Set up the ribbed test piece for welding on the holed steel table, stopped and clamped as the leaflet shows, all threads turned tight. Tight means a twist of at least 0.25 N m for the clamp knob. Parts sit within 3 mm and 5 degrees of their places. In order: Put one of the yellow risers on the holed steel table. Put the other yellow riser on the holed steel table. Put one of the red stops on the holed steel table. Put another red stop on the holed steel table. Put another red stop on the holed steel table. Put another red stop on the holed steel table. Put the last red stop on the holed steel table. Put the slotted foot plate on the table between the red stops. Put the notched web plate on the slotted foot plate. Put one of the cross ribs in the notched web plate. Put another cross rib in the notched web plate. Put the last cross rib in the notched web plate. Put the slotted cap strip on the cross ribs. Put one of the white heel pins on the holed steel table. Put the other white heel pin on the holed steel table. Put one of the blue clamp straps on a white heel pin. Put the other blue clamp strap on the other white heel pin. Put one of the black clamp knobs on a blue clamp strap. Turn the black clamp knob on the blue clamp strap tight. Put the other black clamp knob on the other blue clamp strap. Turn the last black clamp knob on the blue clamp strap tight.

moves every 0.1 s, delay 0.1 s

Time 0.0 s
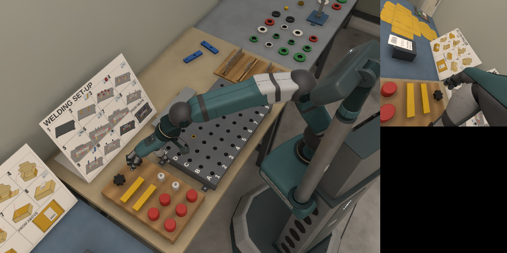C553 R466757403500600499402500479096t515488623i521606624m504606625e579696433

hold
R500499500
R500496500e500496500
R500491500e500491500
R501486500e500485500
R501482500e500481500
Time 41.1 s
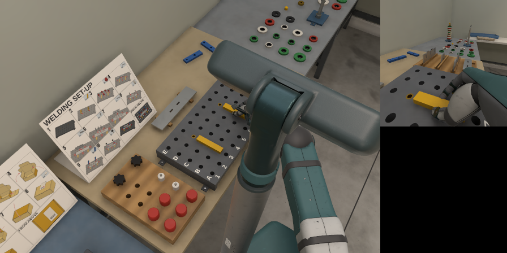C553 R547791487450579535556499583009t516529624i515563625m507545563e565692379

hold
R500501500t502511497i502488496
Rt500504499i500496499
Rt500499500i500501500
Rt500497500i500503500
Rt500495500i500505500
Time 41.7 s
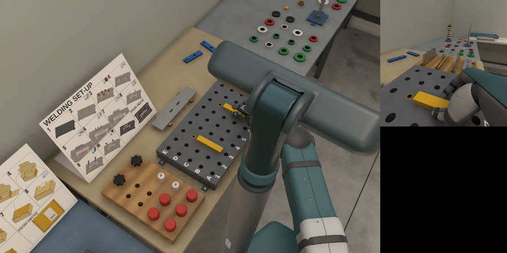C553 R547791487450579535556499583012t516527624i515565625m507545563e565692379

Rt500494500i500507500m500498503
Rt499495500i500505500m500498507
Rm500498508
R500497499t499492500i500506500m499500506
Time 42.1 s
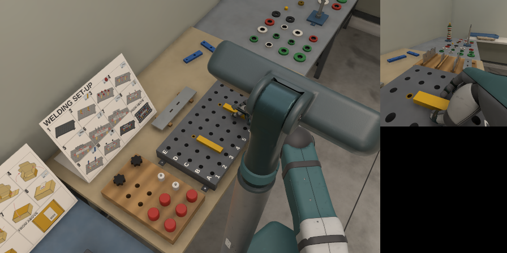C553 R547792487450579535556499583019t516522624i515571625m507542569e565693379

R499485495499499499500t499486500i500510500m499501505
R497473488498498498500t500490500
R492477472497495495500t500496500i500505500
R488489457495491492500t500501500
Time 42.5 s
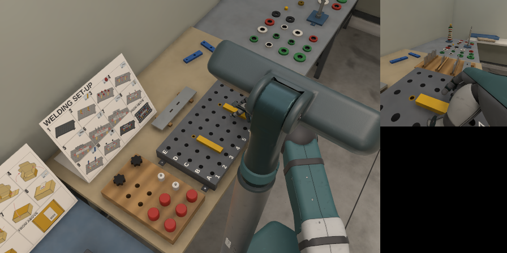C553 R547785484450580533555499584035t515511624i515580625m506543574e565686378

R485496448494489490500
R485497447494488490500
R484498447495487490500
R483498447495486490500
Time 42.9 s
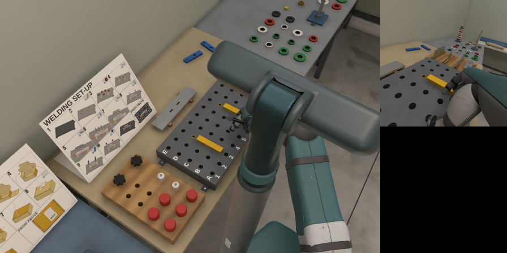C553 R541783460459589519539499592034t515513624i515580625m506543574e561667371

R483498446496485490500
R483498446496485490500
R484499448497484489500
R484499449497483489500
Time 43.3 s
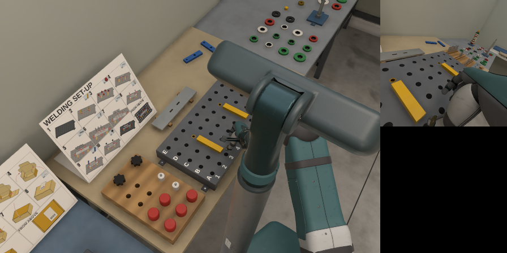C553 R536782441468594508521499598034t515513624i515580625m506543574e559658366

R484499451498483490500
R484498452498483490500
R485498454499483491500
R485499455500483491500
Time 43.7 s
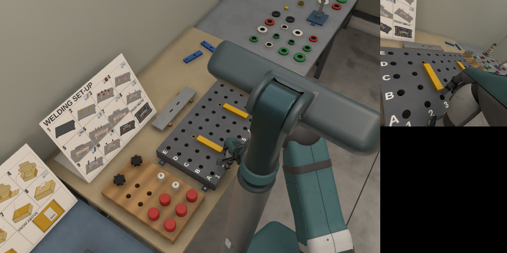C553 R530782418483598500494499600034t515513624i515580625m506543574e554649358

R486500457500483491500
R487499458501483492500
R487498461501484493500
R488499465501485494500
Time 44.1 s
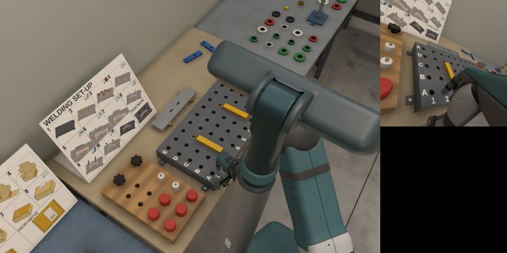C553 R526781403493600499473499596034t515513624i515580625m506543574e550645354

R491500473501488495500
R494500481501492497500
R496500489500495498500
hold
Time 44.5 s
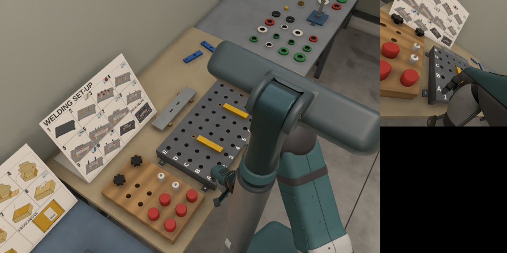C553 R523781393500600500459500591034t515513624i515580625m506543574e547643350

hold
hold
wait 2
R499500500
hold
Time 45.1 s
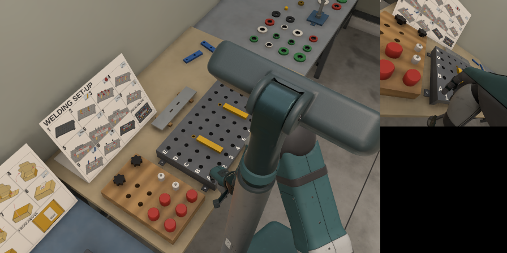C553 R523781393500600500458501591034t515513624i515580625m506543574e547643350

hold
hold
B502500504
B508500515
B516500531
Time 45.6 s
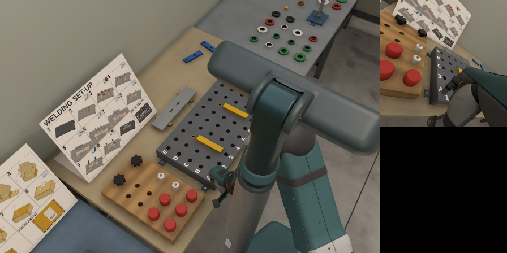C553 R523781393500600500458501591034t515513624i515580625m506543574e547643350

B524501546
R500501500 B530502559
B535502567
R499500500 B537502571
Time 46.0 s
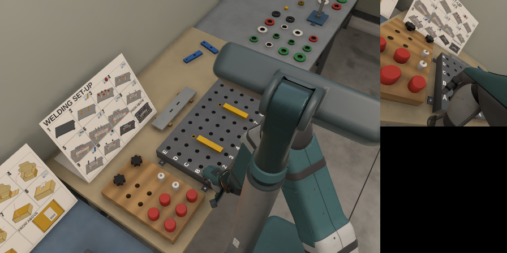C553 R515781393500600500445501583034t515513624i515580625m506543574e545643355

B538502573
B536502571
B532502563
B526501552
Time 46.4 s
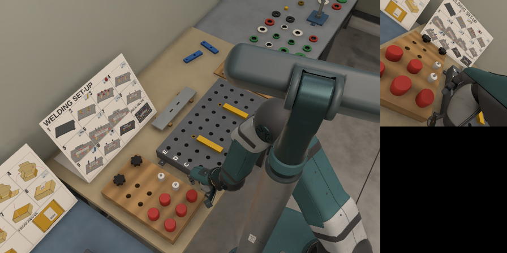C553 R505781392500600500429501571034t515513624i515580625m506543574e542643361

B519501537
B511501521
R501500500
hold
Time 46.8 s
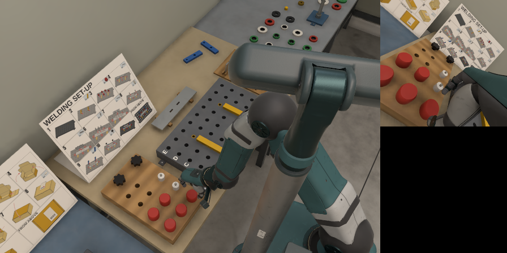C553 R500781391500600500423501564034t515513624i515580625m506543574e541643363

hold
hold
R501503502 B500500500
R501506502500501501500
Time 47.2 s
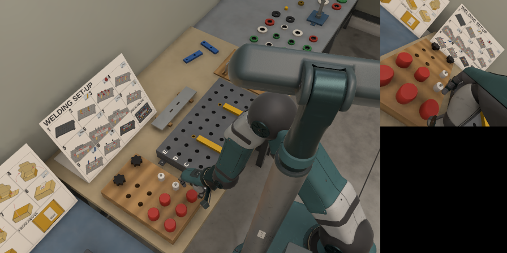C553 R501781391500600500423501564034t515513624i515580625m506543574e541643363

R501506502
hold
R500501500
R500500500
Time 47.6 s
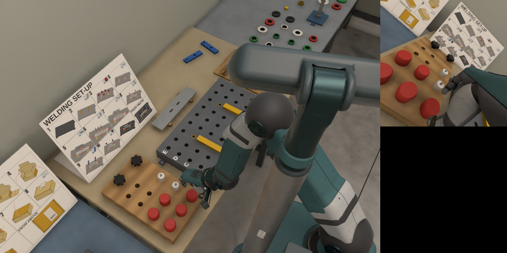C553 R501783392500600500424500565034t515513624i515580625m506543574e540645364

hold
hold
hold
R501509499
R501517499
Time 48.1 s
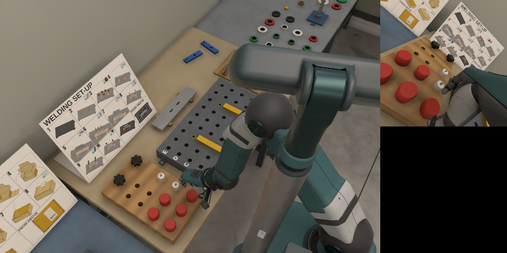C553 R501785392500600500424500565034t515513624i515580625m506543574e539646365

R500520499
R500515500
R501509500
R501503500
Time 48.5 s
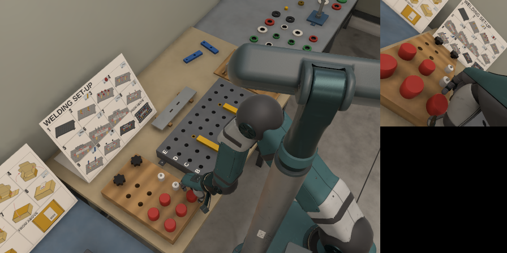C553 R501791392500600500424500565034t515513624i515580625m506543574e536650368

hold
Rt500505500i500495500
hold
Ri500495500
Rt500504500i500495500
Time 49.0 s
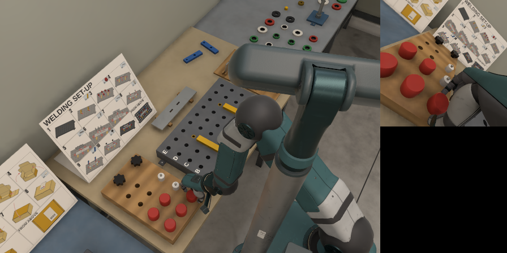C553 R501791392500600500424500565028t515517624i515576625m506543574e535651368

Ri500495500
Rt500503500i500495500
Rt500503500i500501500
Rt500504500
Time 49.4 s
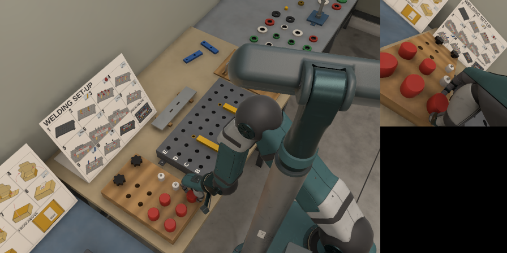C553 R501791392500600500424500565023t515520624i515573626m506543574e535651368

Rt500499500i500499500
Rt501508499i501488498m500500499
Rt501518496i502478495m500500497
Rt502525493i503473492
R500497500t502525493i503475492m500500497
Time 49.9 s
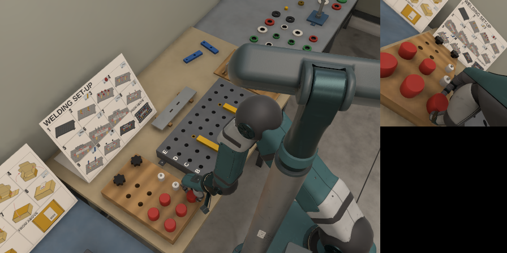C553 R501791392500600500424500565020t515522624i515570625m506543571e535651368

R500482500t502526493i503474492m500500497
R502467504500501500500i504474492m500500497
R509466519500505500500m500500497
R516475536500509500500m500500497
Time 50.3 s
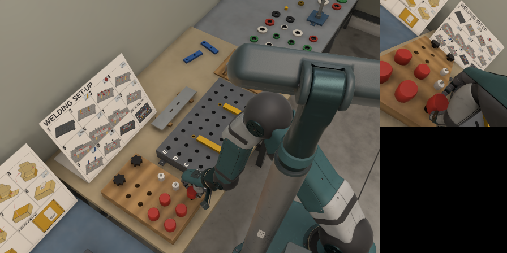C553 R502781395500600500425500567020t515522624i516570625m506543568e542643365

R520487548500512500500
R522495553500513500500m501500497
R524499555501513500500
R525500555501512500500
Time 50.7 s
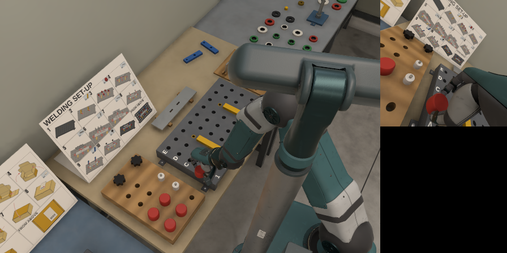C553 R509778412500600500437500577020t515522624i517570625m506544565e548642369

R525500555501511500500t503526492m500501498
R525499556501511500500
R525499556501511500500
R526500555500510500500
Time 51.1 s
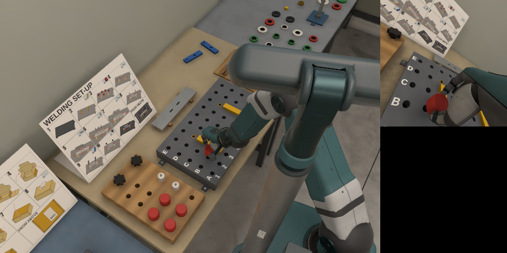C553 R520778437499600500452499587020t515522624i517570625m507544563e556646380

R526500555501509500500
R525499555501509500500
R525499555501508500500
R525500554501508500500
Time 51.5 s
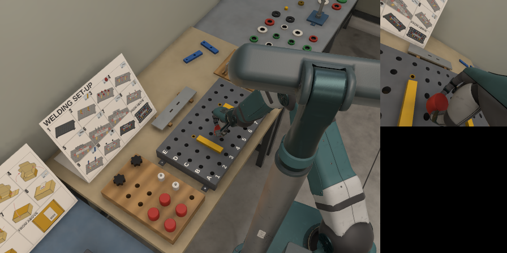C553 R528778457499600500462499592020t515522624i517570626m507544563e561650386

R525500554501507500500
R524499554501507500500
R524499554501507500500
R524499554501506500500
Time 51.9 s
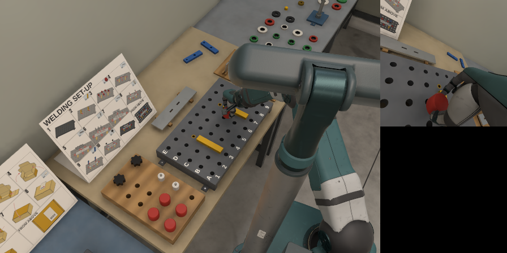C553 R538778479500600501472499596020t515522624i517570626m507544563e566659394

R523500552501506500500
R521502547501505500500
R515509532501503500500t504526493m500501500
R508516518501502500500
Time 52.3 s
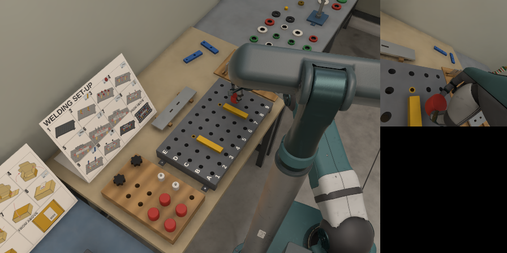C553 R547780500500600501480499598020t515522624i517570626m507545563e571674403

R504513507
R502506502
hold
R500500499501500500500
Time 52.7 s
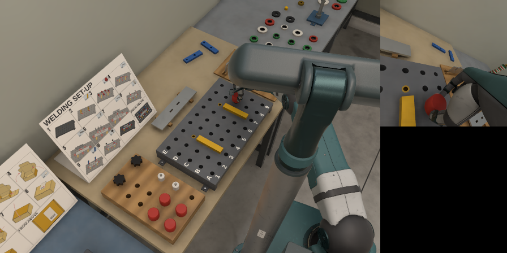C553 R548783502500600501480499598021t516522624i517570626m507545563e572678404

hold
hold
hold
R500498500500501501500
R500497500501501501500
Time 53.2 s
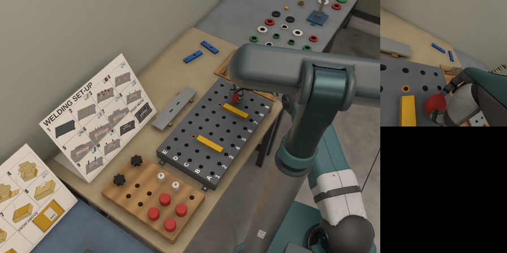C553 R548783502499600502481498598021t516522624i517570626m507545563e572678404

R500499500
R500502500
R500505500
R500506500
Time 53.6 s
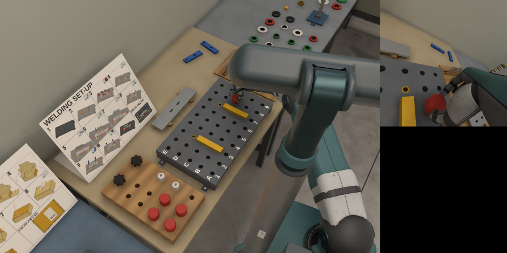C553 R548784502499600503481497598021t516522624i517570625m507545563e572678404

R500506500
R500508500
R500506500
R500505500
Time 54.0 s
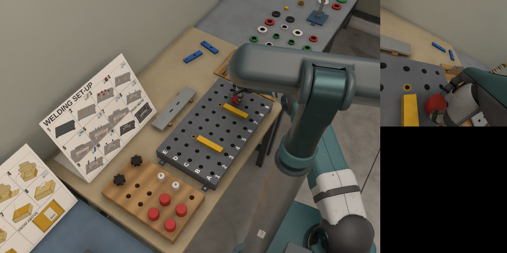C553 R548786502499600503481497598021t516522624i517570625m507545563e572680405

R500505500
R500506500
hold
hold
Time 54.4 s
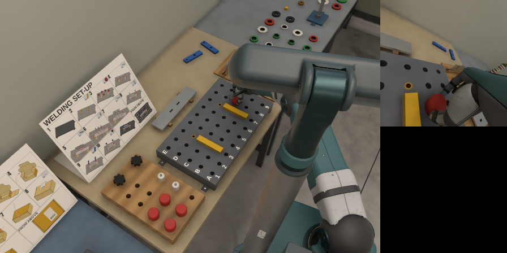C553 R548788502499600503481497598021t516522624i516570625m507545563e572682405

hold
R500500500
hold
hold
hold
R500500500
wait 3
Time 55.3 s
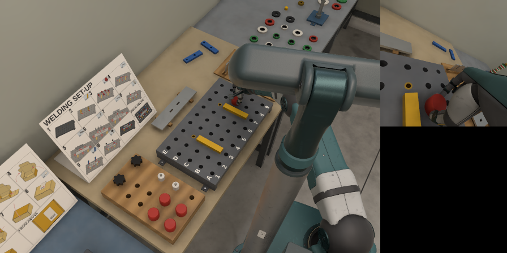C553 R548788502499600503481497598021t516522624i516570625m507545563e572681405

Rt503525493i502476493
Rt501512497i500488497
Rt500499500i501500500
Rt500497500i501502500
Rt500496500i501504500
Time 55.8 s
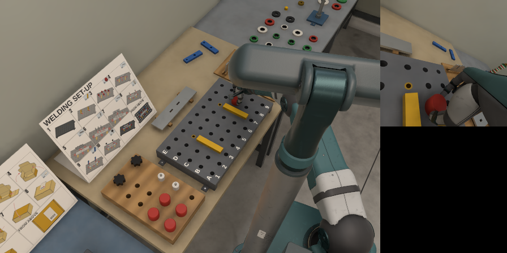C553 R548788502499600503481497598023t516520624i516571626m507545563e572681405

Rt500492500i500508500m500499503
Ri499508500m500498507
Rt499496500i499505500m500498507
Rt499500500i499501500m500499507
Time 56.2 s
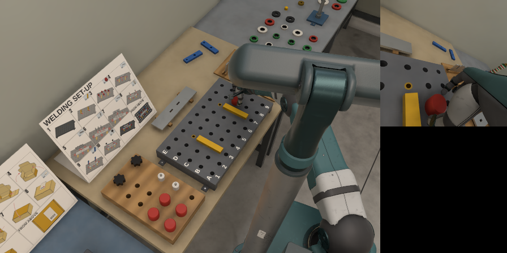C553 R548788502499600503481497598033t516513624i516579626m507544567e572681405

R499492496t499500500i499500500m500500505
R496479491
R490477478500498500500m499500502
R483486462499496500500
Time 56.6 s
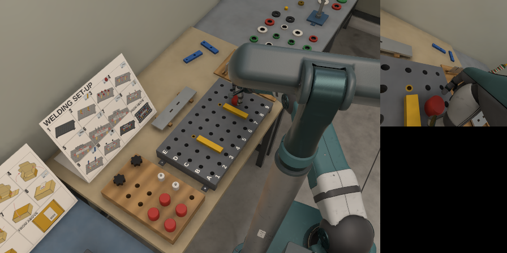C553 R547783500498600503481497598033t515513624i515580626m507543573e571677404

R478496451499494500500
R475500447499494500500
R475500447499493500500
R475500447499493500500
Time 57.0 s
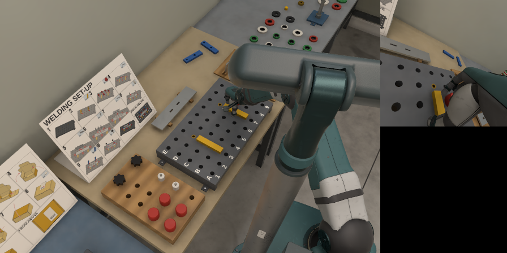C553 R537781477498600502472497596033t515513624i515580626m506543574e566661396

R475500447499492500500
R475500447499492500500
R474499447499492500500
R474499446499491500500
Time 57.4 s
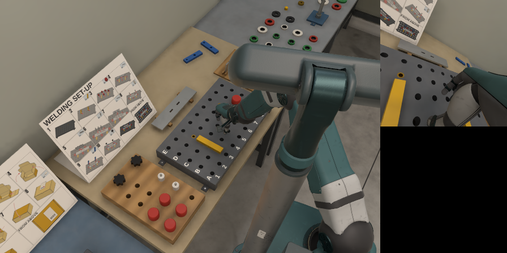C553 R527781456498600502462497592033t515513624i515580626m506543574e560653388

R474500446499491500500
R474500447499490500500
R474500447499490499500
R474500446499489499500
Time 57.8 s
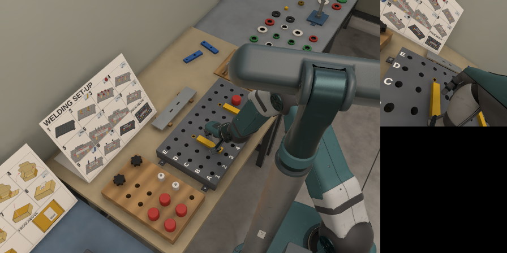C553 R518780437499600502451498587033t515513624i515580626m506543574e556649382

R474500446499489500500
R474499446499488500500
R474500446499488500500
R474500446499487500500
